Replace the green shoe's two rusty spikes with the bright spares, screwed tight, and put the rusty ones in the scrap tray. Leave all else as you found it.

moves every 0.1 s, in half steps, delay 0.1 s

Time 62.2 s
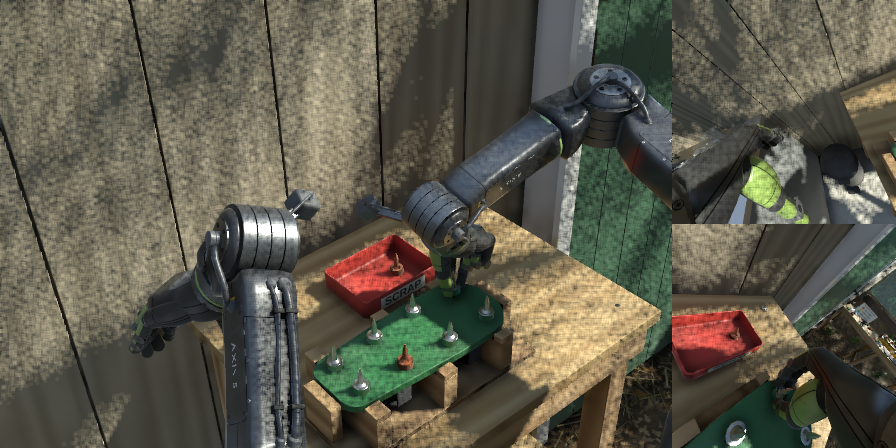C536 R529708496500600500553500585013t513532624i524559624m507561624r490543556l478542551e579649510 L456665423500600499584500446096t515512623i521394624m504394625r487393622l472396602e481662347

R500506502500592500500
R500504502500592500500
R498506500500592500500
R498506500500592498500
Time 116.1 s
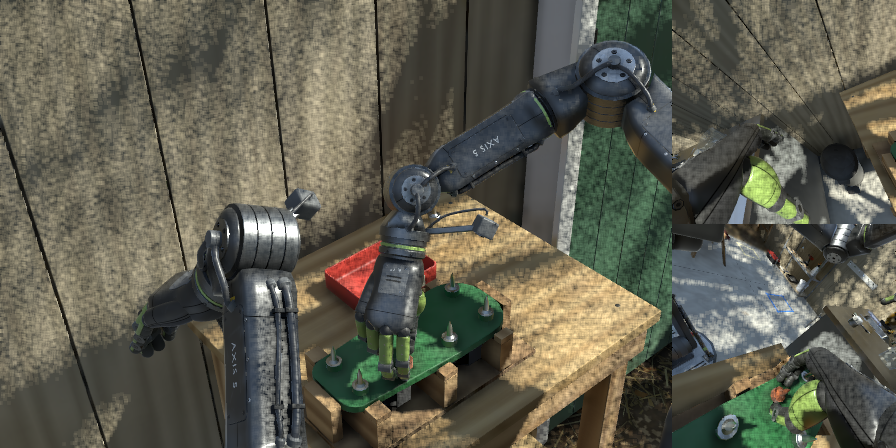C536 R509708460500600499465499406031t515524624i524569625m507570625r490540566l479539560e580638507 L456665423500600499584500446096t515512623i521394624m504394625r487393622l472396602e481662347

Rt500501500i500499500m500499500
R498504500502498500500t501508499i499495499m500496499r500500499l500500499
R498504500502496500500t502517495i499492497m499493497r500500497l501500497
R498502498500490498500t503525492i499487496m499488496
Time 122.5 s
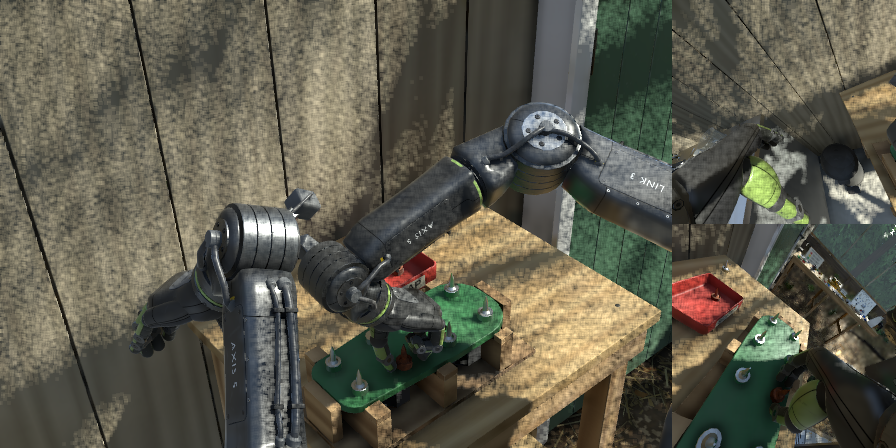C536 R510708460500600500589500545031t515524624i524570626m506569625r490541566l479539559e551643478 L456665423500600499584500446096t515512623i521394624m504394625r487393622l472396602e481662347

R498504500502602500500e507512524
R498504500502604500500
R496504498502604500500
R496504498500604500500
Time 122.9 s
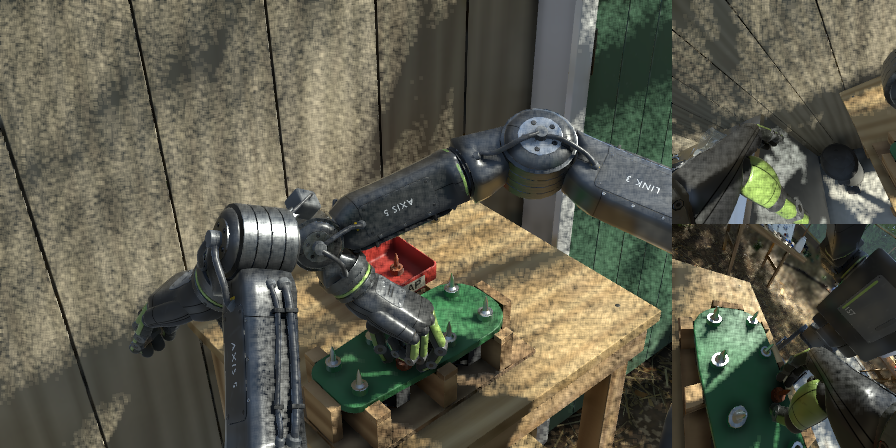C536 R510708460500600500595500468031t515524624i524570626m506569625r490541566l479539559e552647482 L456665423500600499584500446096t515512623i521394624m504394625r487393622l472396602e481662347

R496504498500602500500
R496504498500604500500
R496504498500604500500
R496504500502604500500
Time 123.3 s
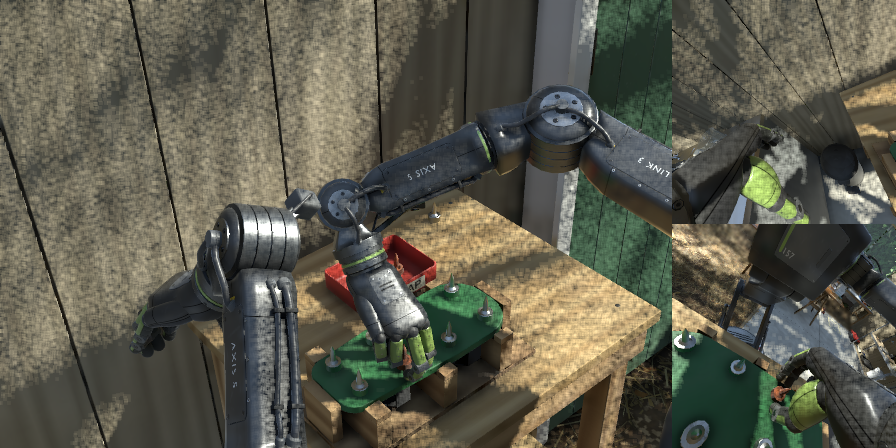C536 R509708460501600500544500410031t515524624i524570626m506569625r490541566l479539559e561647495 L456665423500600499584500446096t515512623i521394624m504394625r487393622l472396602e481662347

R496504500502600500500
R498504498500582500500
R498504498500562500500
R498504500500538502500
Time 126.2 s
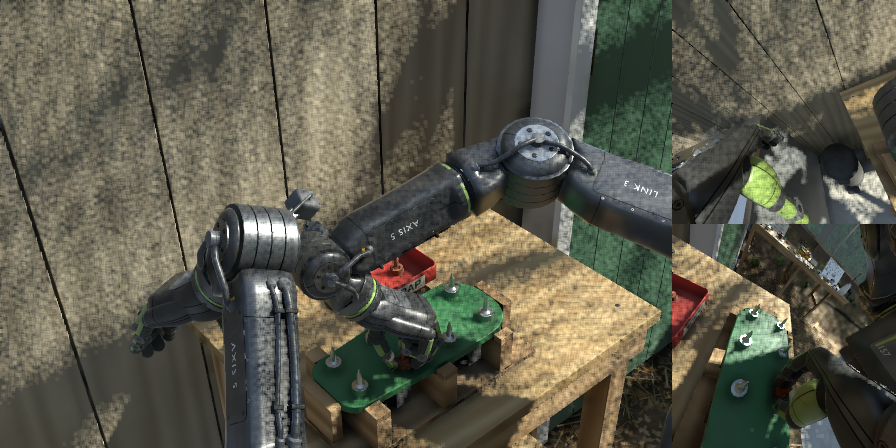C536 R509709460501600499595500532013t515531624i524559625m506560624r490541557l479541552e550648479 L456665423500600499584500446096t515512623i521394624m504394625r487393622l472396602e481662347

R496504502500410502500t502516495r500502499
R496504502500410500500t503519494i498490497m500492497
R496504502500412500500t503522492i498489496m500491496
R496504500498410500500t503523491i498489496
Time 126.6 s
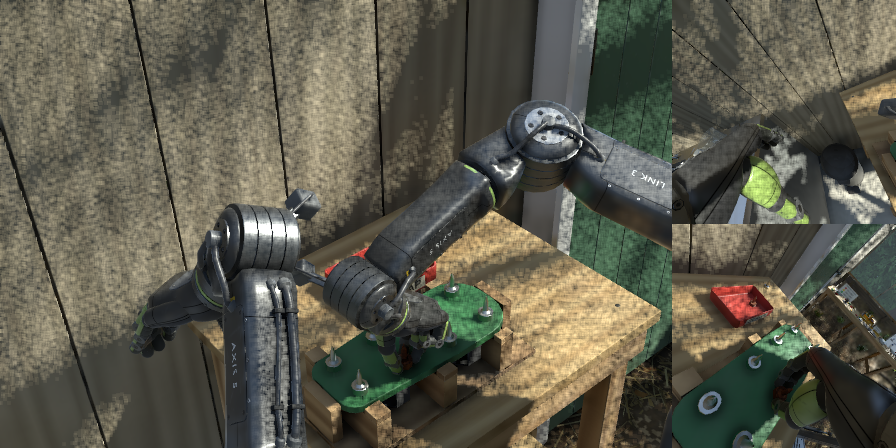C536 R509709460500600500552500585013t515531624i524559625m506559624r490543556l478542551e553643481 L456665423500600499584500446096t515512623i521394624m504394625r487393622l472396602e481662347

R496502502498410500500t503524491
R494504502500412500500
R494504502500412500500
R494502502498410500500
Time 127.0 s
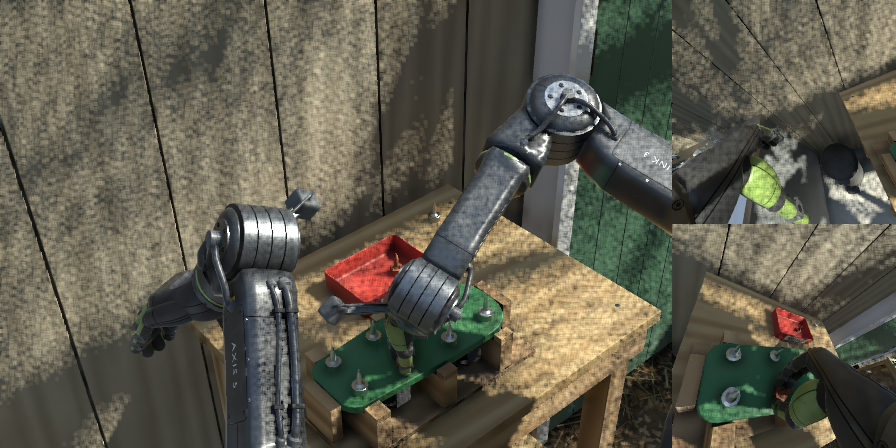C536 R509709460500600500486500599013t516531624i524559625m506559624r490543556l478542551e560639489 L456665423500600499584500446096t515512623i521394624m504394625r487393622l472396602e481662347

R494502500498410500500
R494504500498410500500
R494504500498410500500
R496504500498422500500
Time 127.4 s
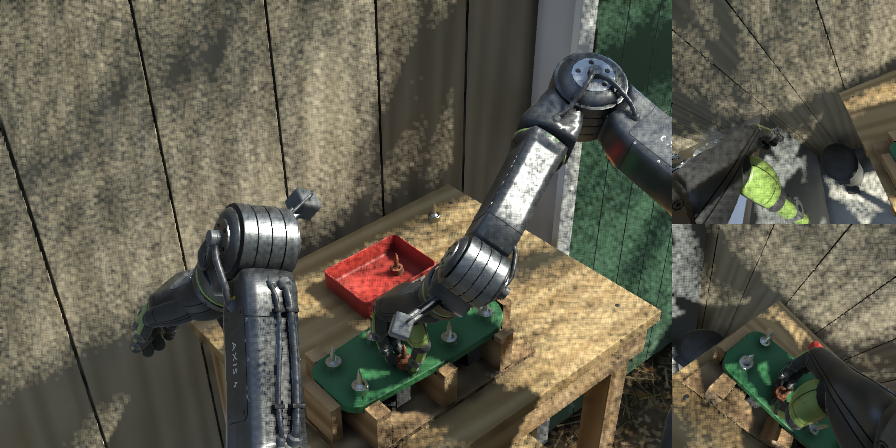C536 R509708460501600500432501574013t516531624i524559625m506559624r490543556l478542551e571638501 L456665423500600499584500446096t515512623i521394624m504394625r487393622l472396602e481662347

R496504500498438500500
R494504500498460500500
hold
hold
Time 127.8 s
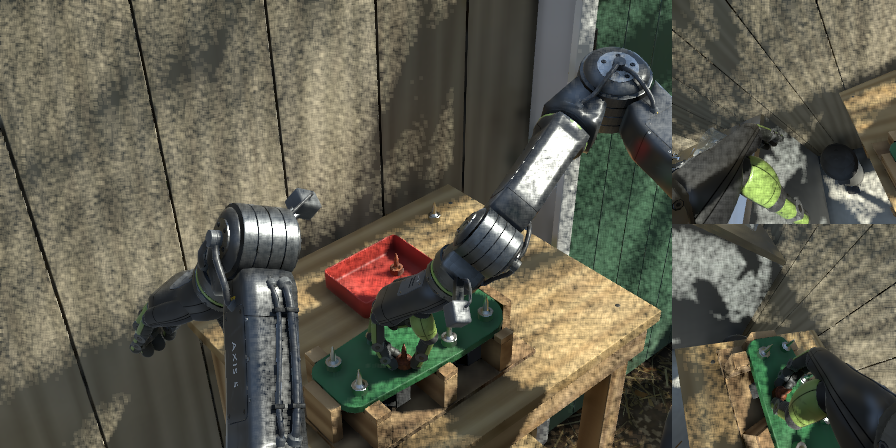C536 R509708460501600500403501526013t516531624i524559625m506559624r490543556l478542551e581641509 L456665423500600499584500446096t515512623i521394624m504394625r487393622l472396602e481662347

Rt501523491
hold
R496502500500504500500t500512496i499494498m500496498
R496502500500506500500t501500500i500500501m500499500
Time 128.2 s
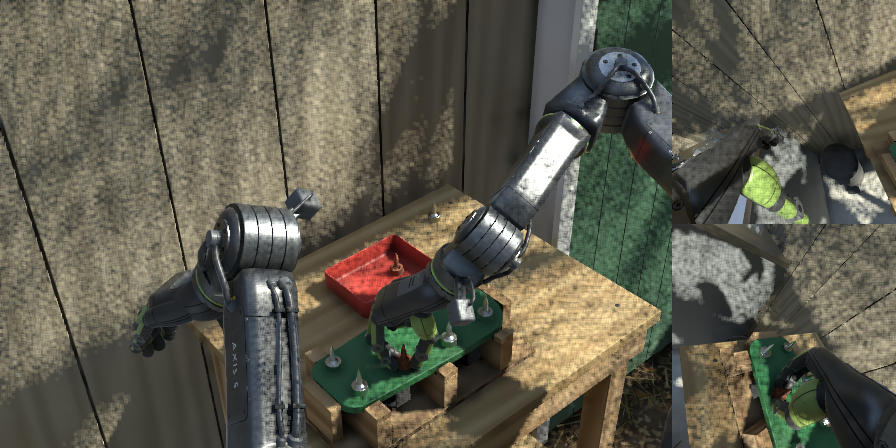C536 R509708460501600500403501525013t516531624i524559625m506559624r490543556l478542551e581642509 L456665423500600499584500446096t515512623i521394624m504394625r487393622l472396602e481662347

R494502500500518500500t500498500i500502500m500502500
R496502500500534500500t501496500i500504500m500504500
R496502500500558500500t500494500i500509499m500509500r500499502l500499501e465482469
R496502502500584498500t500494500i500508500m500509501r500497503l501497503
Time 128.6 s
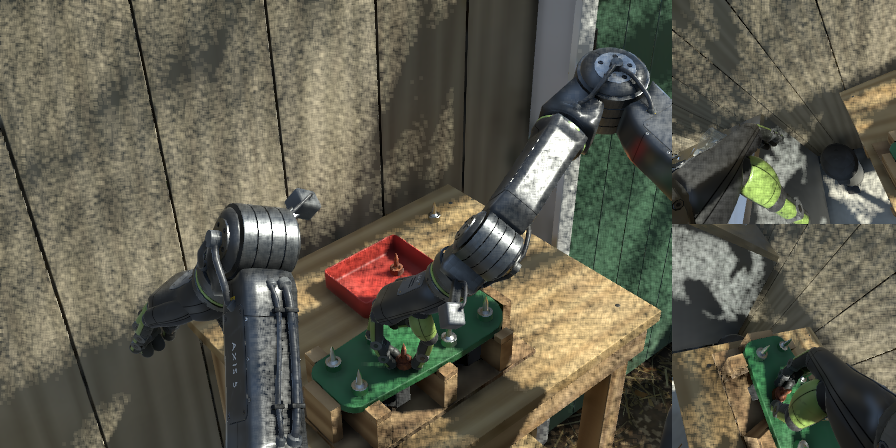C536 R509708460500600500407500538018t516527624i524561625m506561624r490543556l478542551e579641507 L456665423500600499584500446096t515512623i521394624m504394625r487393622l472396602e481662347

R498500502502602498500t499498500i500506500r500498506l500499504
R498500500502608498500r500499504l500499503
R498502500502608498500l500501504
R500502500502608498500r500500502l501499504e449504441
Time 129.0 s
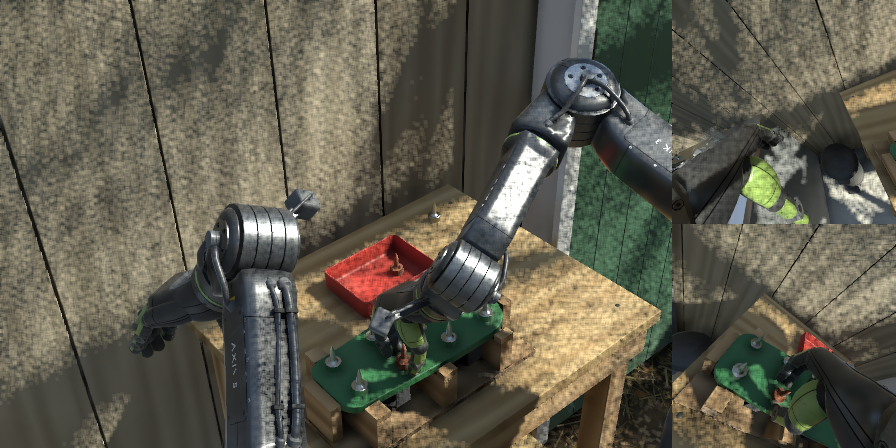C536 R509708460500600499455501589031t515523624i524569625m506570625r490540561l478540555e565638495 L456665423500600499584500446096t515512623i521394624m504394625r487393622l472396602e481662347

R500502498502608498500l501499504e459488437
R498502498502608498500r500500502e467480435
R498502498502608500500r500500502
R498500498502608500500r500500502
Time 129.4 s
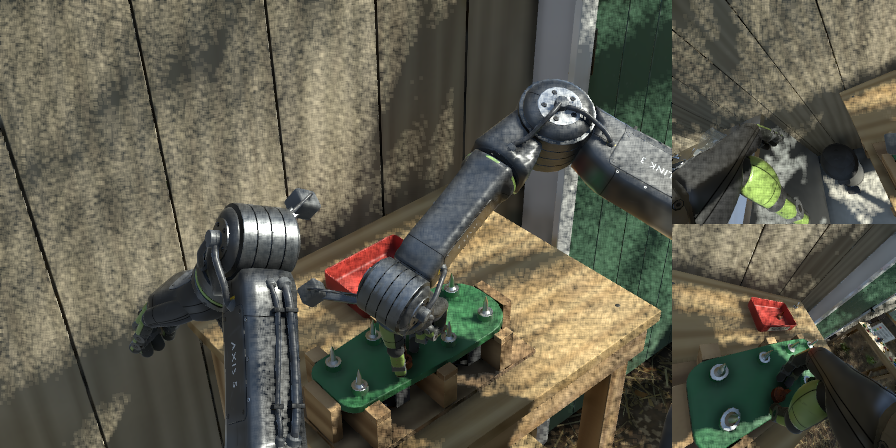C536 R509708460501600499525500597031t515524624i524569625m506570625r490540563l479539559e555637481 L456665423500600499584500446096t515512623i521394624m504394625r487393622l472396602e481662347

R498502500500606500500r500500502e482544502
R498504500500606500500
R498504500502608500500
R496504498502608498500e507530528
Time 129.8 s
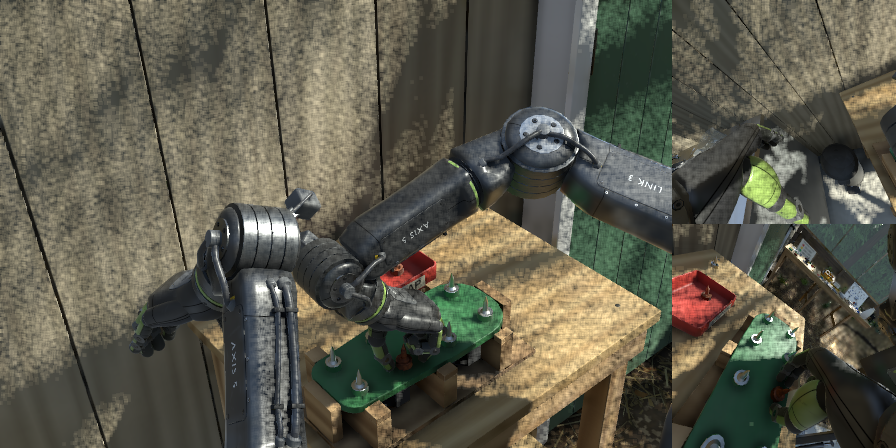C536 R509708460500600499593500538031t515524624i524569625m506570625r490540566l479539559e550646479 L456665423500600499584500446096t515512623i521394624m504394625r487393622l472396602e481662347

R496504498500608498500
R498506500500606500500
R498504500502606500500
R496504498502608500500
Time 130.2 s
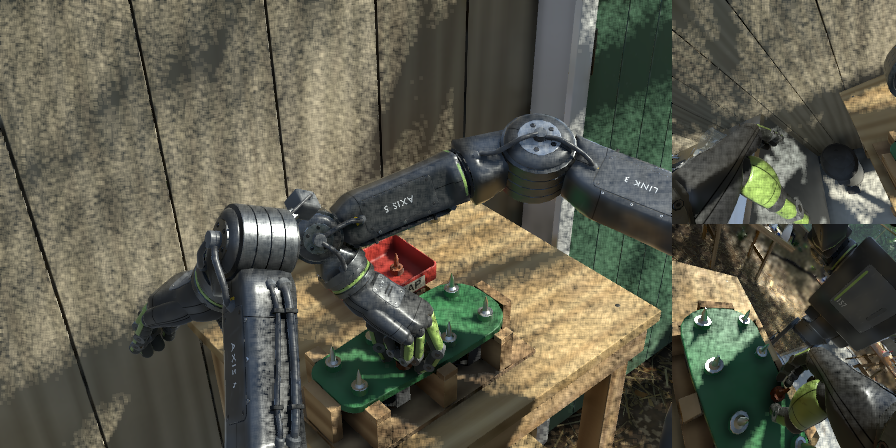C536 R509708460500600500591500458031t515524624i524569625m506570625r490540566l479539559e553651486 L456665423500600499584500446096t515512623i521394624m504394625r487393622l472396602e481662347

R496504498502608500500
R496504498500608500500e578476572
R498504498500594500500
R498504498500574500500
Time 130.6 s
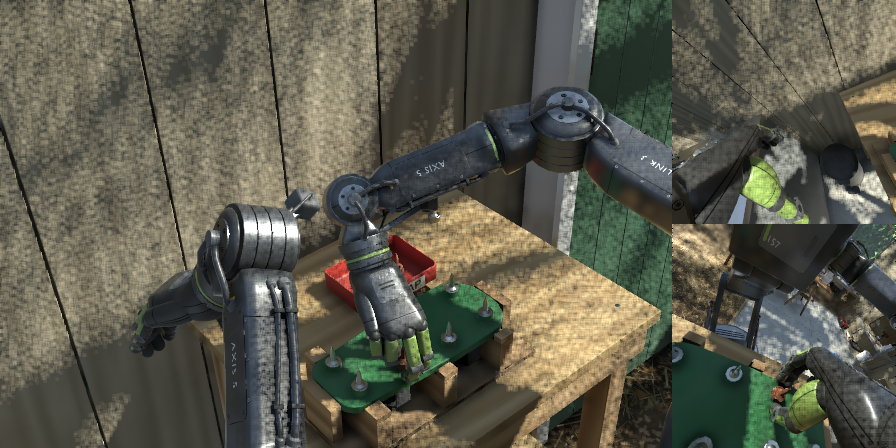C536 R509708459501600500531500405031t515524624i524569625m506570625r490540566l479539559e566648501 L456665423500600499584500446096t515512623i521394624m504394625r487393622l472396602e481662347

R498504500500550500500
R496504500500528502500
R496504500500512502500
hold
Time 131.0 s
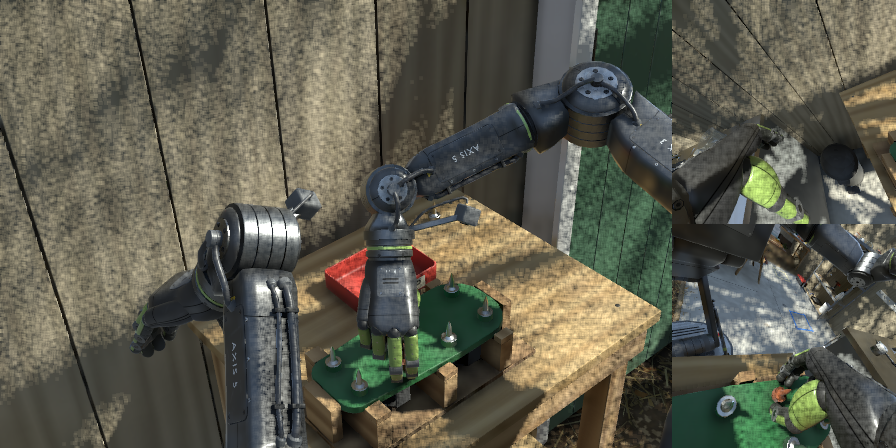C536 R509708460501600500492500400031t515524624i524569625m506570625r490540566l479539559e575645507 L456665423500600499584500446096t515512623i521394624m504394625r487393622l472396602e481662347

hold
Rt500505500i500495500m500494500
Rt500504500i500496500m501497500
R498502500500498498500t500507499i499498500m500497499r500500499l500500499
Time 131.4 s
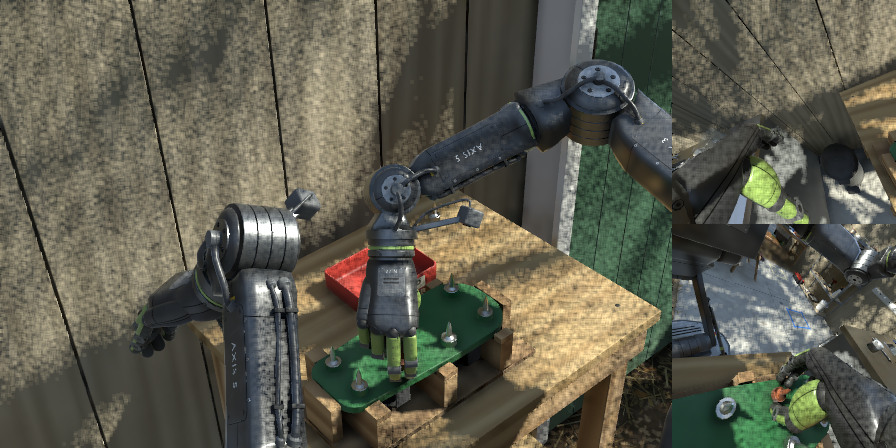C536 R509708460500600499489499401026t515526624i524567625m506567625r490540566l479539559e576644507 L456665423500600499584500446096t515512623i521394624m504394625r487393622l472396602e481662347

R498502500500496498500t501515496i499494498m500494497r500500497l500500498
R496504498500494500500t502523493i498490497m499489496l501500497
R496502498500482500500t502522492r500500497
R496502496500466500500t502520493i499491498m500493498r500500497l501501497
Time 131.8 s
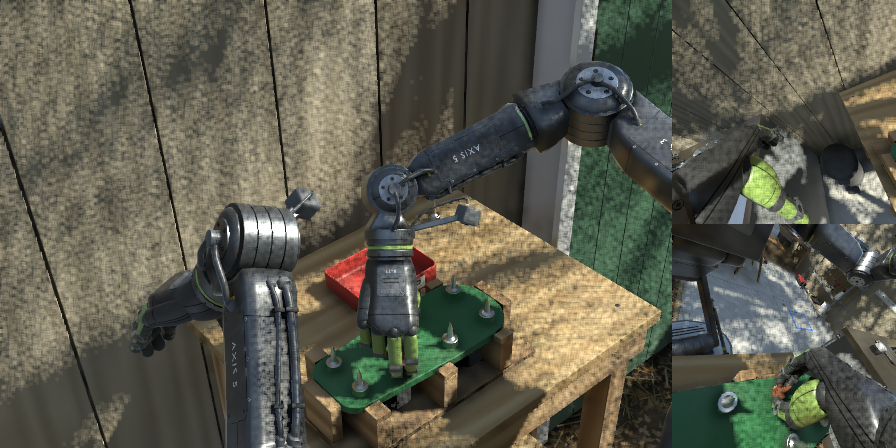C536 R509709460501600500491500400015t515532623i523563624m506561623r490540563l479539558e575645507 L456665423500600499584500446096t515512623i521394624m504394625r487393622l472396602e481662347

R498502496500440500500t502520493i499489497m500493497r500500497
R498502496500418500500r500500497l500500498
R498504496500406500500t501521492i499488496m500492497r500500497l500500498
R500504498500406500500l500500498
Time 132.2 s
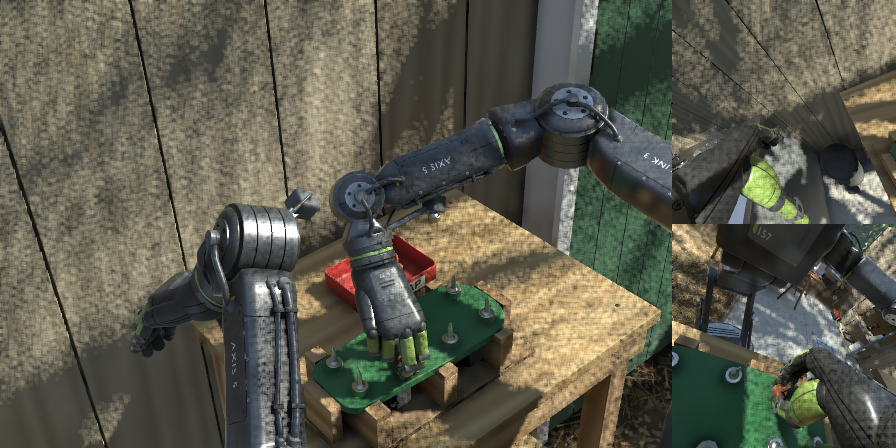C536 R509708460500600500533500405013t516533623i523563624m505560623r490540560l479540555e566649501 L456665423500600499584500446096t515512623i521394624m504394625r487393622l472396602e481662347

R500504498500406500500
R500506500500406498500t501522492i498490497r499501498l500501498
R498506500500406498500
R498504502500406500500
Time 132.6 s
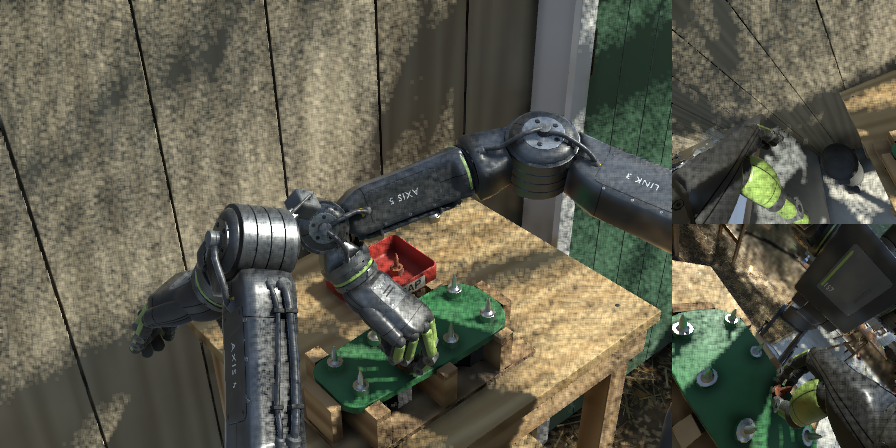C536 R509709460500600500590500457013t516533623i524562624m505560624r490541557l479540552e555652488 L456665423500600499584500446096t515512623i521394624m504394625r487393622l472396602e481662347

R498504502500406500500r500502499l500501499
R496504502500404498500
R496504504500406498500
R496504504500408500500
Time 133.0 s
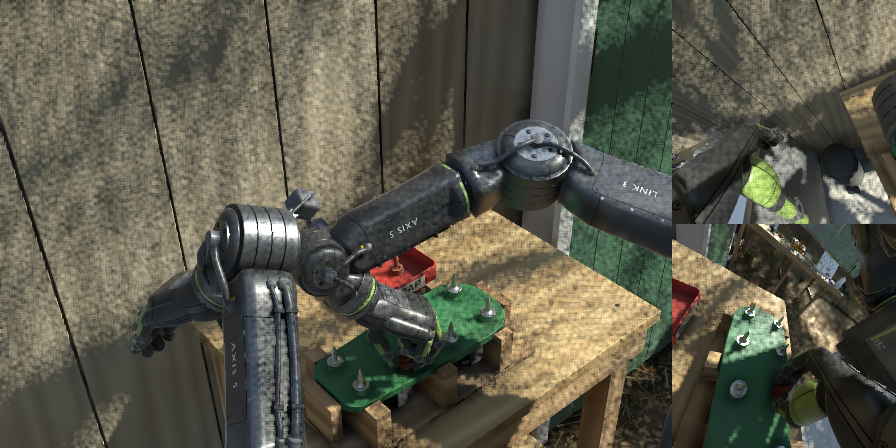C536 R509708460500600500596500527013t516534623i524562625m505561624r490542556l478541551e550650480 L456665423500600499584500446096t515512623i521394624m504394625r487393622l472396602e481662347

R496504504500410500500
R496504504500408500500
R496504504500408502500
R494504504498408502500
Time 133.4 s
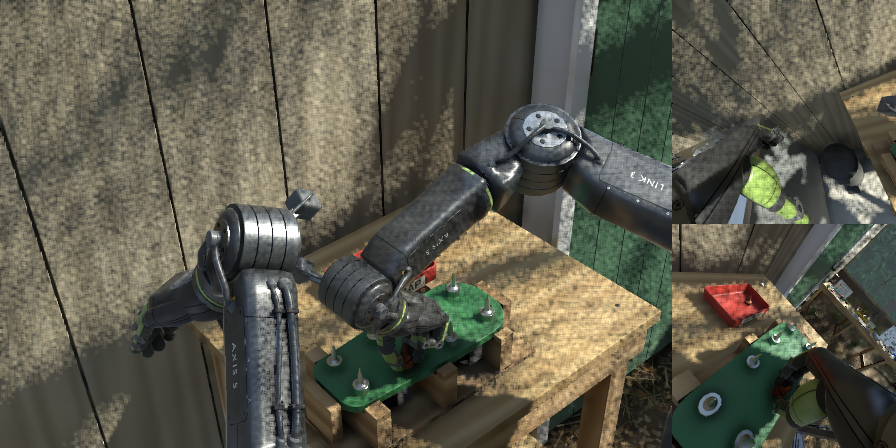C536 R509708460501600500556500583013t515533623i524562625m505561624r490543556l478541551e552645480 L456665423500600499584500446096t515512623i521394624m504394625r487393622l472396602e481662347

R494504504498408500500
R492504504500408500500
R492504504500408502500
R492504502498408502500
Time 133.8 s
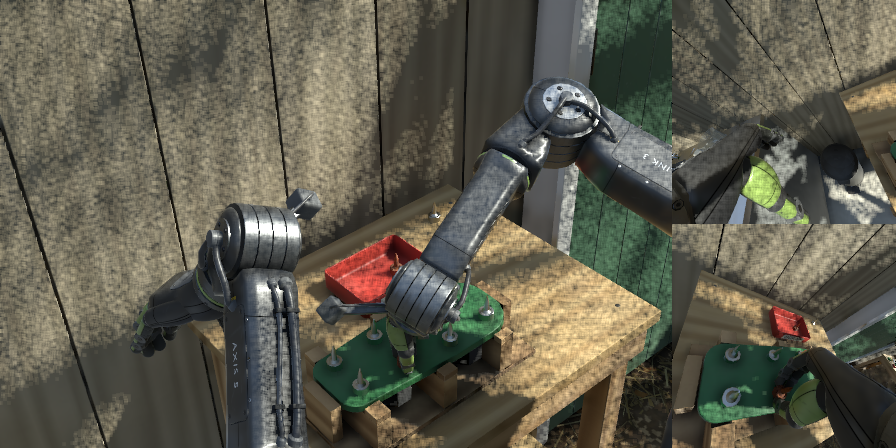C536 R509708460501600500489500599013t513533624i524561624m505560624r490543556l478541551e558640487 L456665423500600499584500446096t515512623i521394624m504394625r487393622l472396602e481662347

R490504502498408500500
R490502502498408500500t505523491i498491497
R492504502496410500500
R492504500496412502500
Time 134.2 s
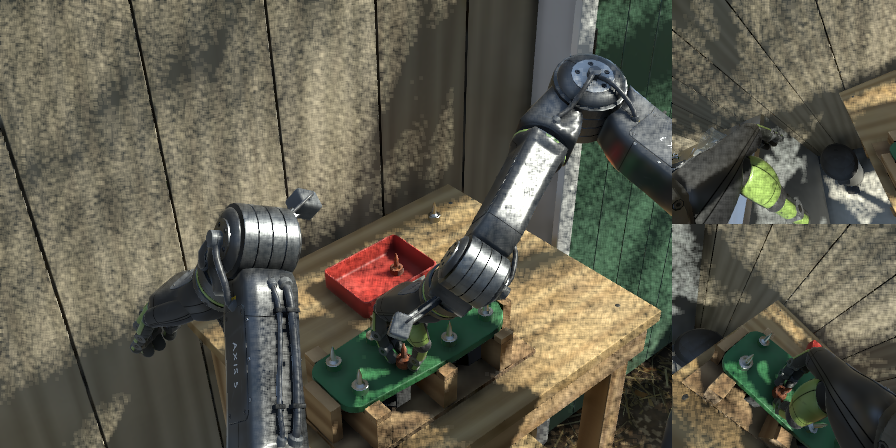C536 R509708460501600501427501568013t514532624i524561624m505560624r490543556l478541551e569638499 L456665423500600499584500446096t515512623i521394624m504394625r487393622l472396602e481662347

R494502500498428502500
R494502500498448502500
R492502498498472500500
hold
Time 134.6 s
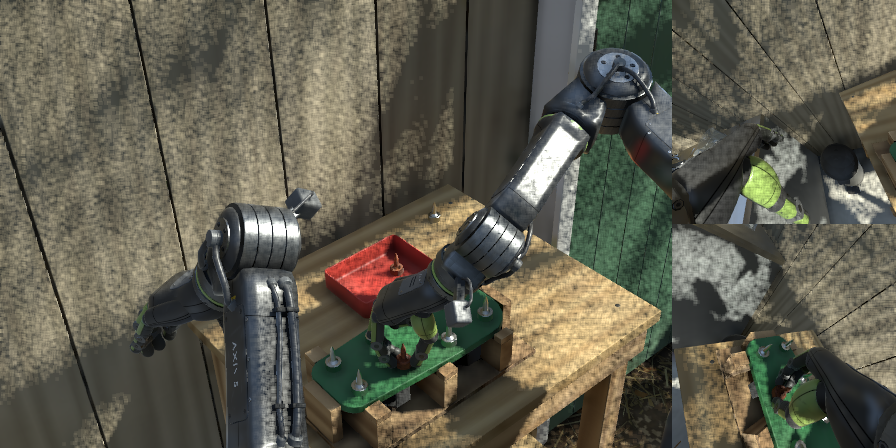C536 R509708460501600501404500527013t515532624i524561625m505560624r490543556l478541551e580642509 L456665423500600499584500446096t515512623i521394624m504394625r487393622l472396602e481662347

hold
R492498500
R492494500
R492490498
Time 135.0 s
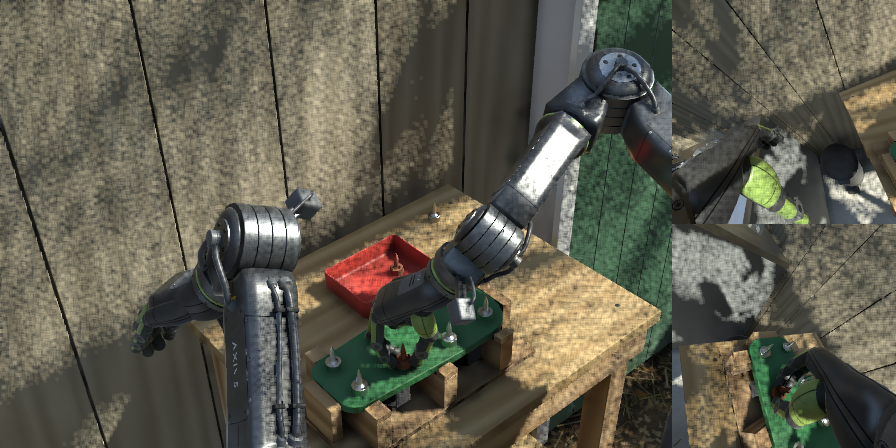C536 R509708460501600501403501525013t515532624i524561625m505560624r490543556l478541551e581642510 L456665423500600499584500446096t515512623i521394624m504394625r487393622l472396602e481662347

R492490498
Rt503521492i498488496
R498500500
hold
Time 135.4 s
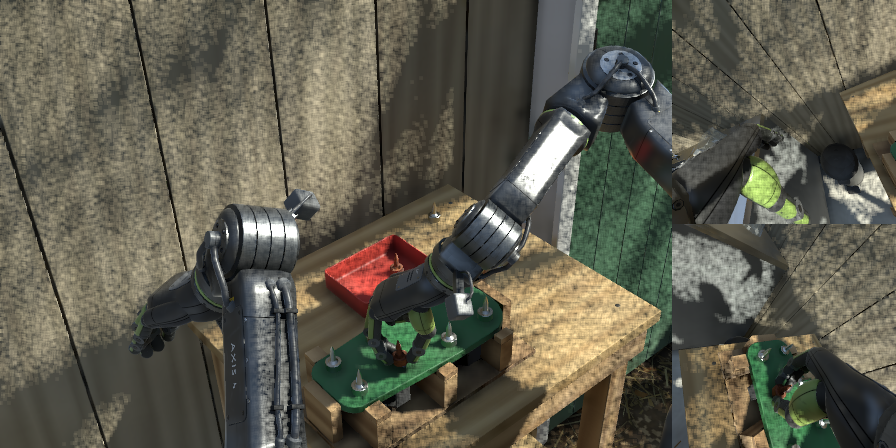C536 R508706460501600500403501525013t516534623i524563625m505561624r490543556l478541551e581641509 L455665423500600499584500446096t515512623i521394624m504394625r487393622l472396602e481662347

hold
R496482500
R496460504
R493448530500502500500
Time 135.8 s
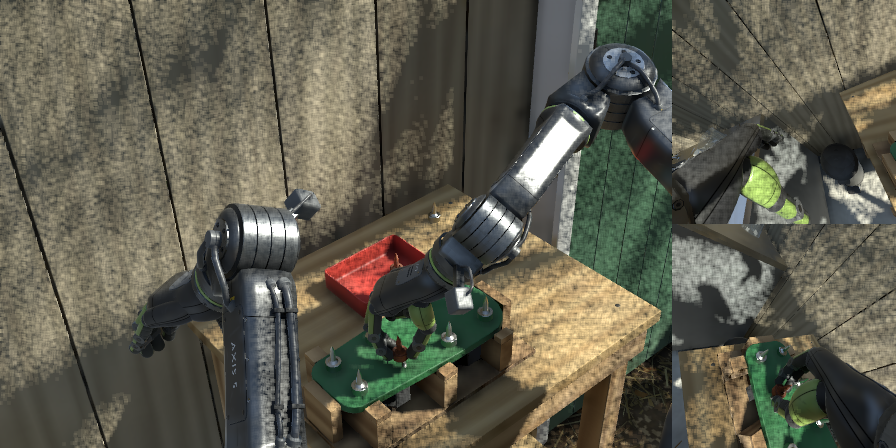C536 R508703460501600500403501525013t517534623i524563625m505560624r490543556l478541551e582640509 L456665423500600499584500446096t515512623i521394624m504394625r487393622l472396602e481662347

R489450562
R486470586500502500500t501521492i497487495e555498525
R484498600e551514527
R484518604500502500500e545526527
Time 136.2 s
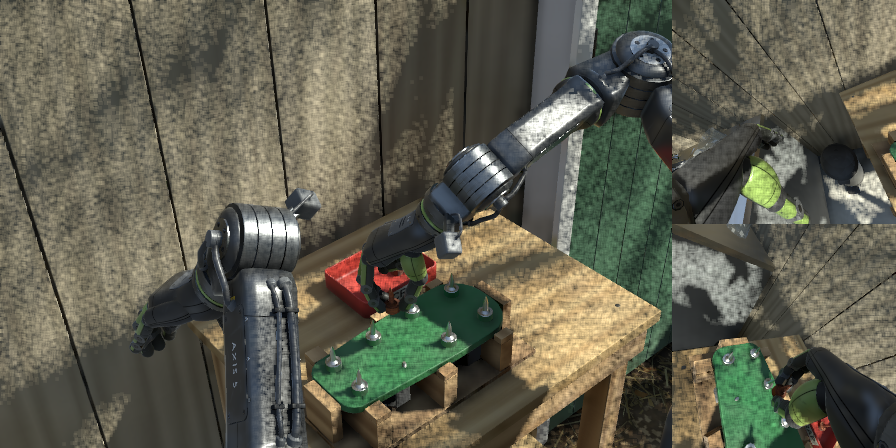C536 R507694472500600500404500527013t516534623i524563625m505560624r490543556l478541551e590638512 L456665423500600499584500446096t515512623i521394624m504394625r487393622l472396602e481662347

R484530602
R484534600500502500500
R484538600500502500500
R484544598500502500500
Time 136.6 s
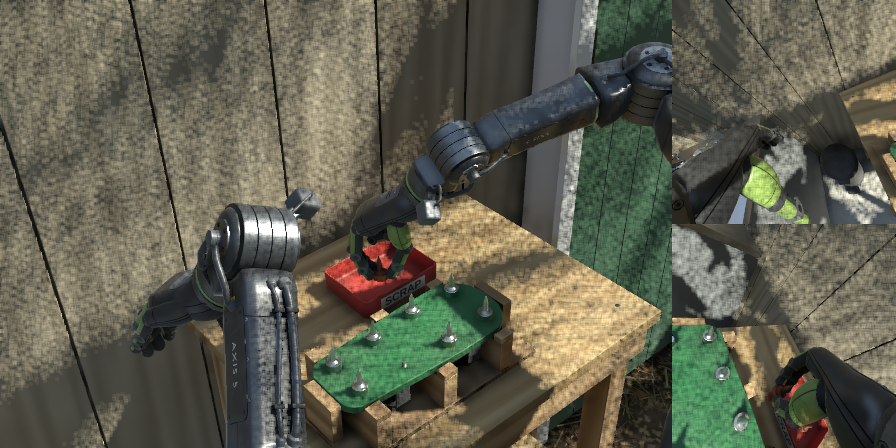C536 R503700497501600500404501528013t516534623i523563625m505560624r490543556l478541551e597644517 L456665423500600499584500446096t515512623i521394624m504394625r487393622l472396602e481662347

R486550594500502500500
R488550584502504500500t500520492
R488548570
R491540544
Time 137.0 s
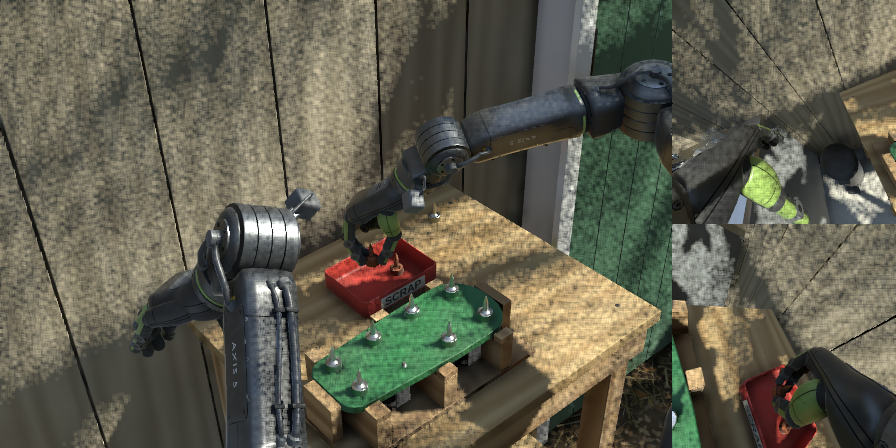C536 R501708515501600500404501530013t516534623i523563625m505560624r490543556l478541551e599652519 L456665423500600499584500446096t515512623i521394624m504394625r487393622l472396602e481662347

R493528522
R496514506
hold
hold
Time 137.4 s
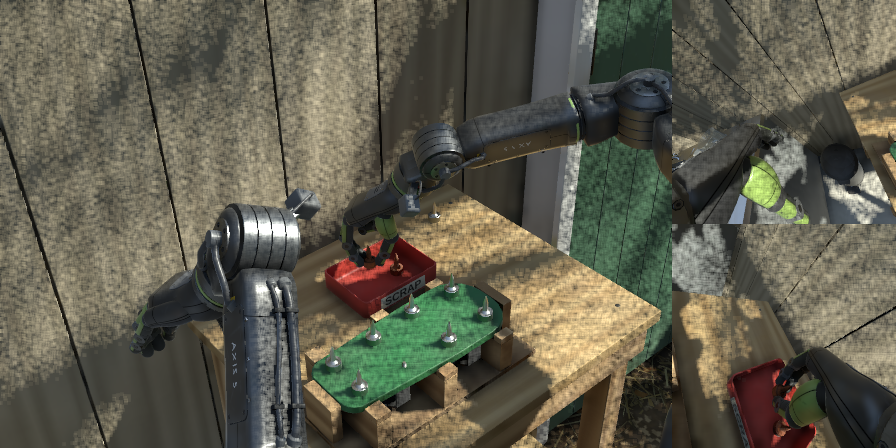C536 R500714522501600500405501530013t515534623i523563625m505561624r490543556l478541551e598655520 L456665423500600499584500446096t515512623i521394624m504394625r487393622l472396602e481662347

hold
R496516500
R496532500e502502500
R498546500e504512502
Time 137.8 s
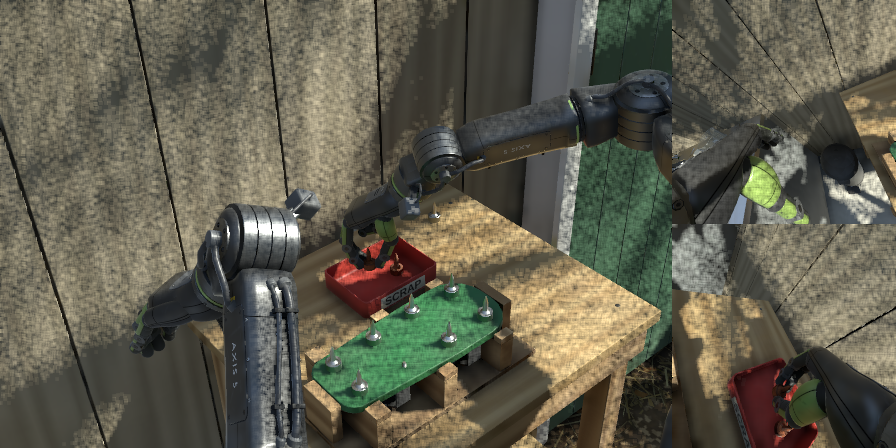C536 R500715522500600500405500530013t515534623i523563625m505561624r490543556l478541551e598656520 L456665423500600499584500446096t515512623i521394624m504394625r487393622l472396602e481662347

R498548500e502520504
R498542500e502512502
R496526500e504510502
R498514498e508506502
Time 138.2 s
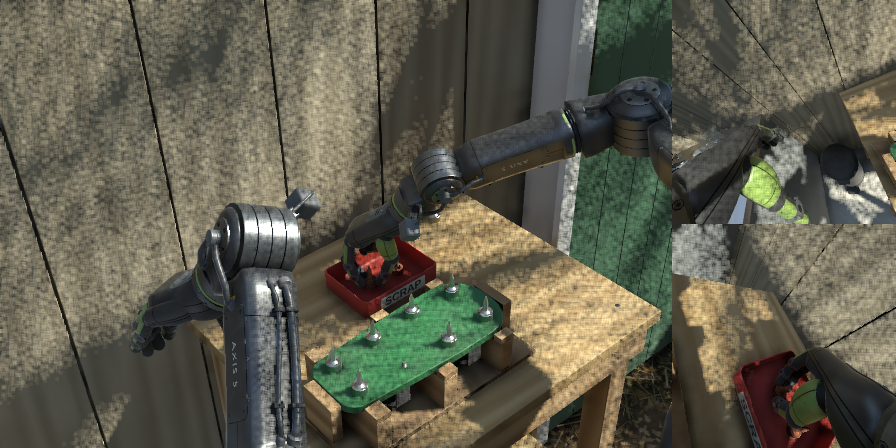C536 R500725522501600500405500530013t515534623i523563625m505561624r490543556l478541551e596658520 L456666423500600499584500446096t515512623i521394624m504394625r487393622l472396602e481662347

hold
hold
hold
Rt501515495i499490497m500494498
Rt500505499i500497499m500498499
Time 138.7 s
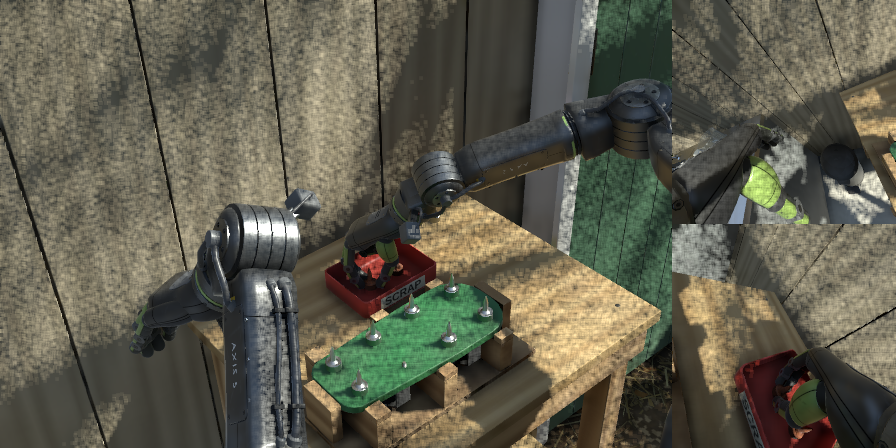C536 R500725522500600500405500530013t515534623i523562625m505561624r490543556l478541551e596659520 L456665423500600499584500446096t515512623i521394624m504394625r487393622l472396602e481662347

Rt500499500i500501500m500501500
Rt500497500i499504500m500503500
Rt500496499i499506500m500505500
Rt500489500i500511500m500511500r500500503l500500503
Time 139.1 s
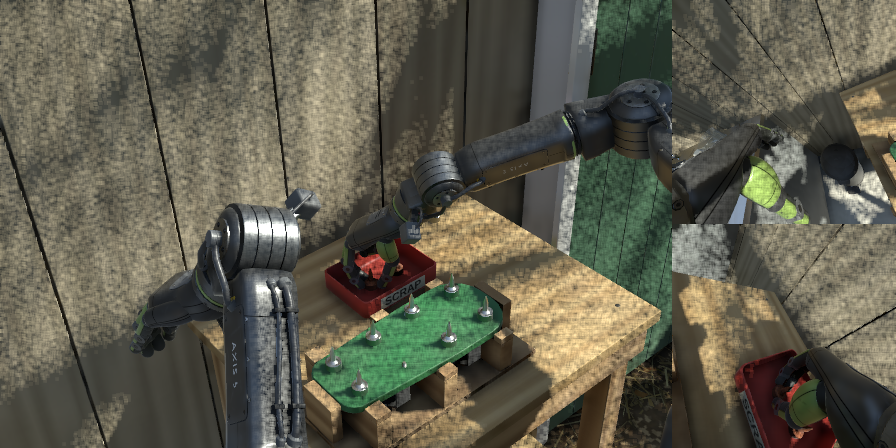C536 R500726522500600500405500530017t515531624i523564625m505562624r490543556l478541551e596659520 L456665423500600499584500446096t515512623i521394624m504394625r487393622l472396602e481662347

Rt500489501i501512501m501510501r500499504l500499503
Rt500493501i501512501m501506501r500498507l501498506
Ri501510501r500499504l500499503
R496502500r500501504
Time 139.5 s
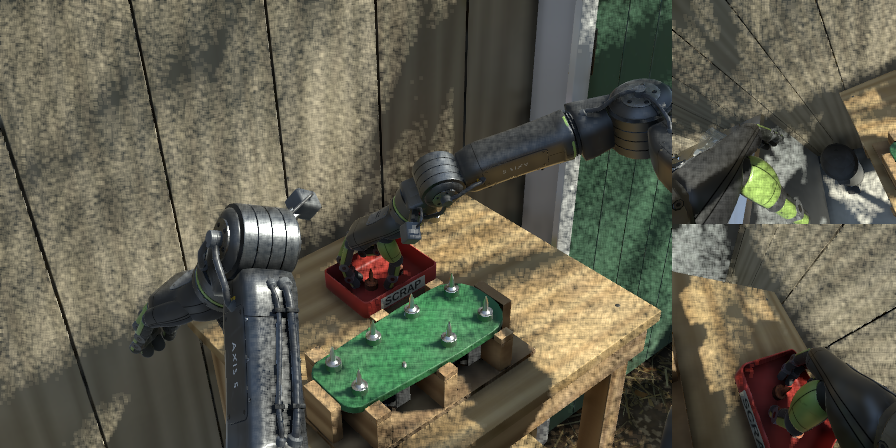C536 R500726522500600500405500530036t515521624i523572625m506572625r490542559l478541553e597659520 L456665423500600499584500446096t515512623i521394624m504394625r487393622l472396602e481662347

R496496500r500500502l500500502
R496478500500504500500r500500502
R500460504500510500500i500495500
R517450528500514500500i500493500r500499501l501500502
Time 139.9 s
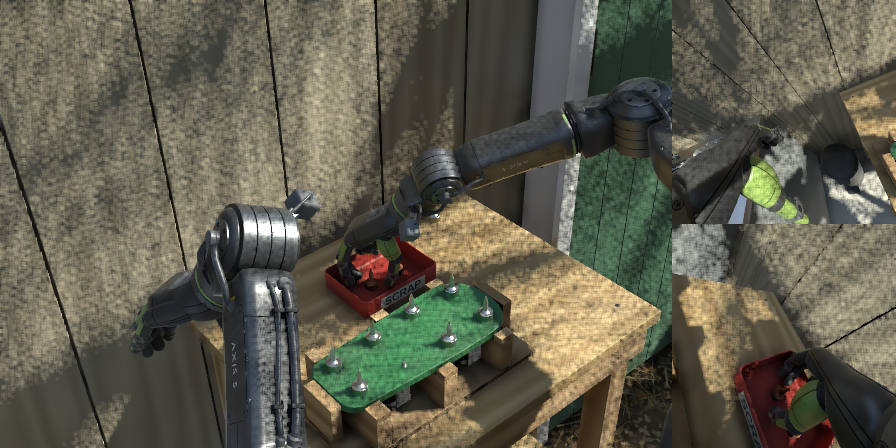C536 R500723522500600500405500531041t515520624i524580625m506573625r490541564l478540558e597658520 L456666423500600499584500446096t515512623i521394624m504394625r487393622l472396602e481662347

R533450555500518500500i500493500r500499501
R546462573500520500500r500499501
R552478581500520498500
R552488585500520498500
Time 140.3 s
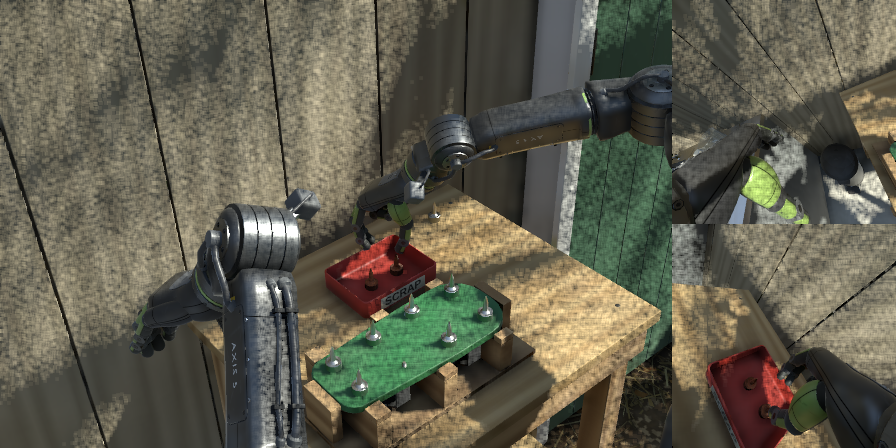C536 R507713533500600500410500543037t515520624i524573625m506573625r490540566l479540559e604654521 L456665423500600499584500446096t515512623i521394624m504394625r487393622l472396602e481662347

R552496585500522500500e546500505
R554502585500522500500e546500503
R554506583500520500500
R548516577500518500500
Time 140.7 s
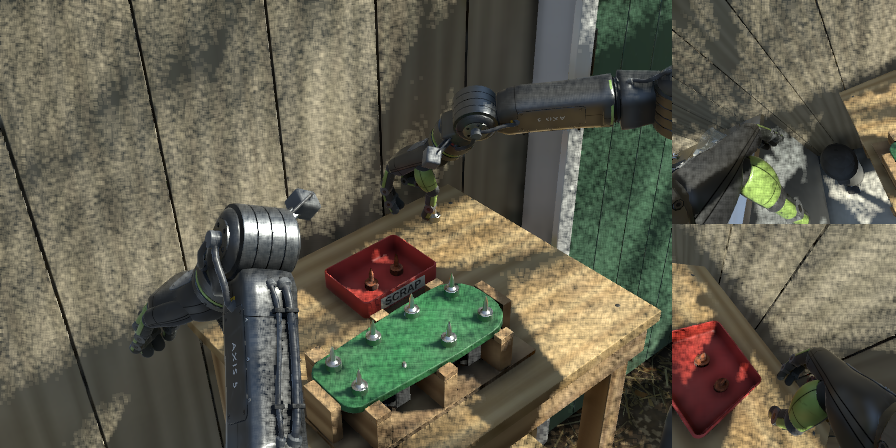C536 R518711549500600500417500556037t515520624i524573625m506573625r490540566l479540559e613655522 L456665423500600499584500446096t515512623i521394624m504394625r487393622l472396602e481662347

R541522565500516500500
R527522543502512498500
R513520522502508498500
R502514506
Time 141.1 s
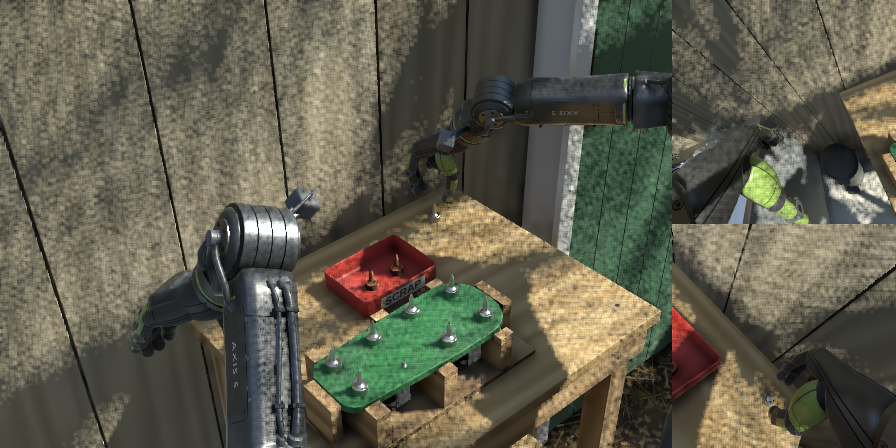C536 R529714566500600500425500567037t515520624i524573625m506573625r490540566l479540559e618657523 L456665423500600499584500446096t515512623i521394624m504394625r487393622l472396602e481662347

hold
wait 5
R496502500
hold
hold
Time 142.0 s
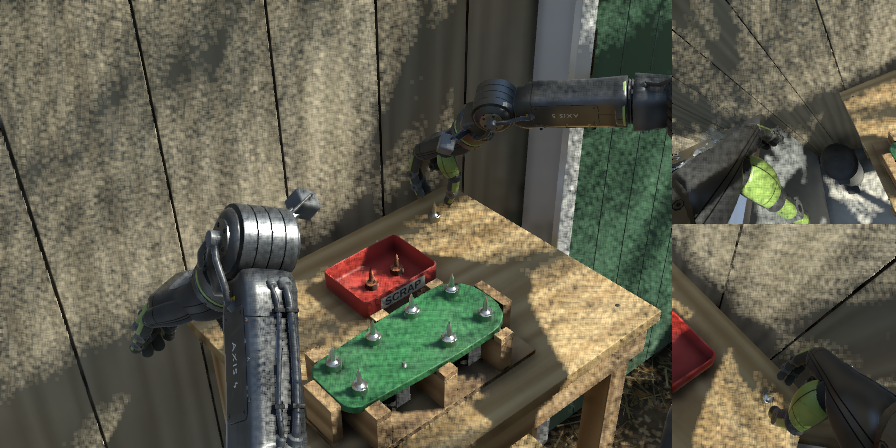C536 R530716567500600500426500568037t515520624i524573625m506573625r490540566l479540559e618658523 L456665423500600499584500446096t515512623i521394624m504394625r487393622l472396602e481662347

hold
R496504500
R496508500
R496512502
R494514502
R494514502
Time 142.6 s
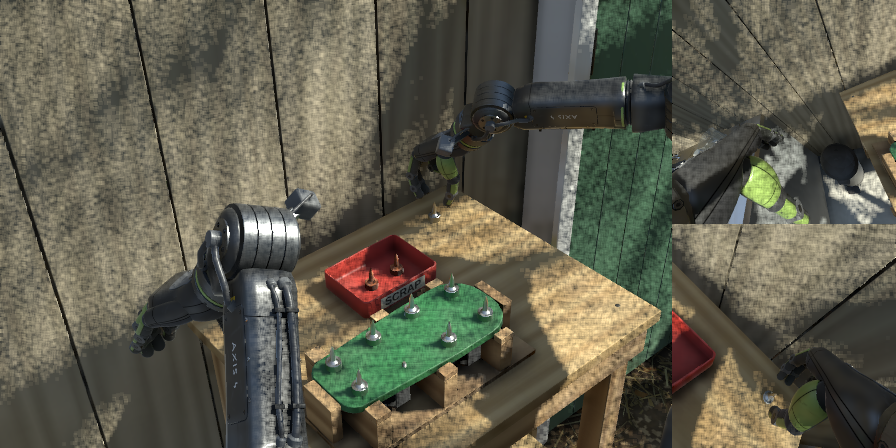C536 R530717567500600500426500568037t515520624i524573625m506573625r490540566l479540559e617658523 L456665423500600499584500446096t515512623i521394624m504394625r487393622l472396602e481662347

R496514502
R496514500
R496514500
R498512500
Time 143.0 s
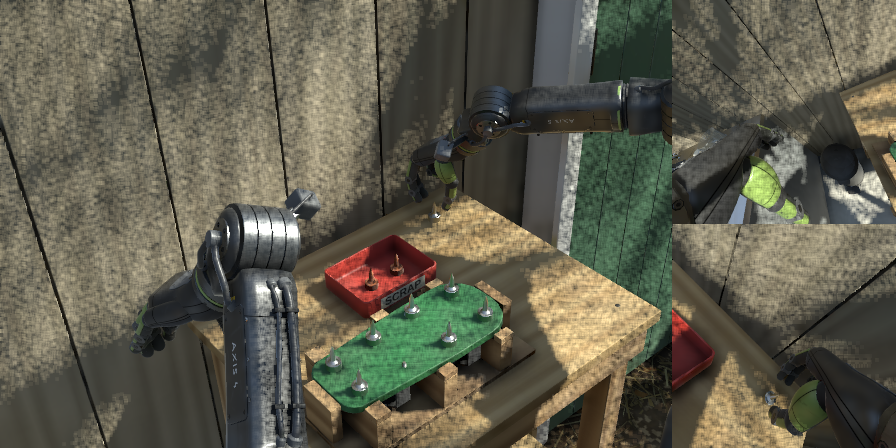C536 R529719567501600500426500568037t515520624i524573625m506573625r490540566l479540559e616659523 L456665423500600499584500446096t515512623i521394624m504394625r487393622l472396602e481662347

R498512500
R498514500
R498514500
R498514500
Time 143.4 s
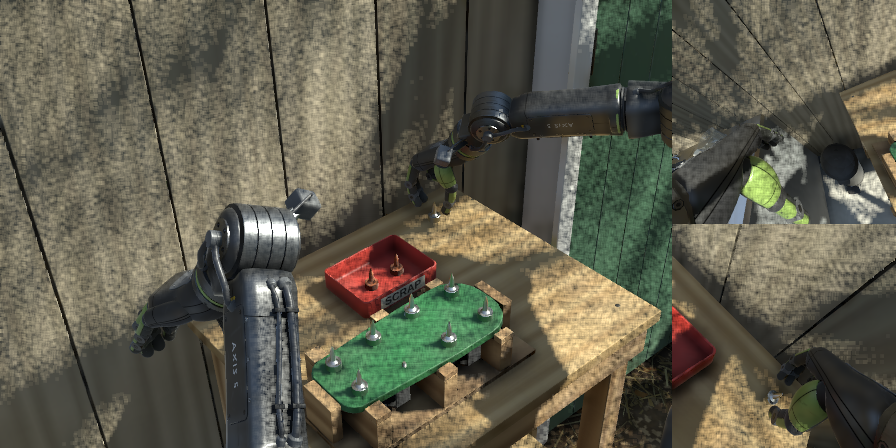C536 R529721567500600500426500568037t515520624i524573625m506573625r490540566l479540559e616660523 L456665423500600499584500446096t515512623i521394624m504394625r487393622l472396602e481662347

R498512498
R498512498
R498514500
R498514500
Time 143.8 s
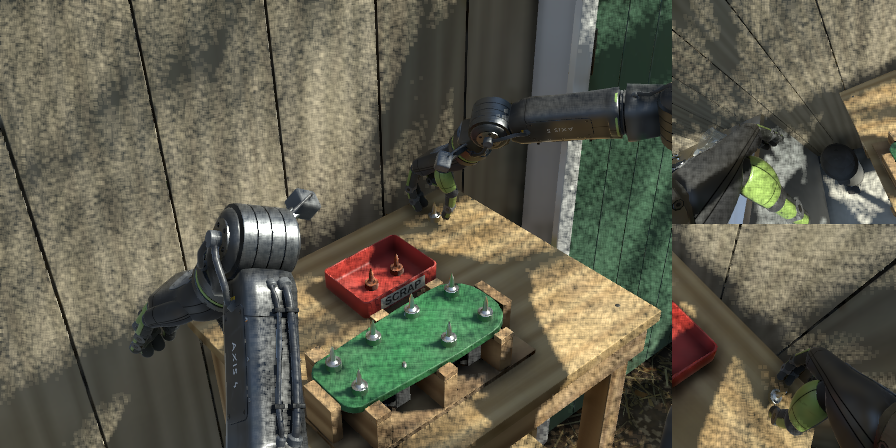C536 R529724567500600500426500568037t515520624i524573625m506573625r490540566l479540559e616661523 L456665423500600499584500446096t515512623i521394624m504394625r487393622l472396602e481662347

R496514500
R496514498
R498512498
R498502500
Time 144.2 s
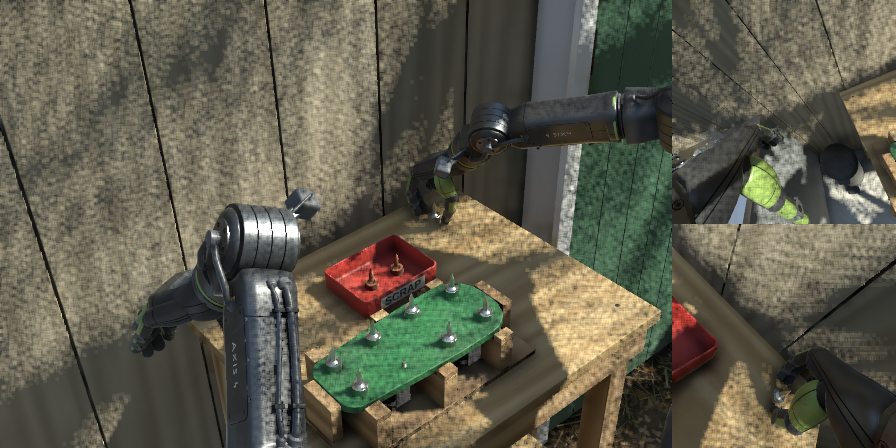C536 R529726568500600500426500568037t515520624i524572625m506573625r490540566l479540559e615662523 L456665423500600499584500446096t515512623i521394624m504394625r487393622l472396602e481662347

hold
hold
R498502498
hold
hold
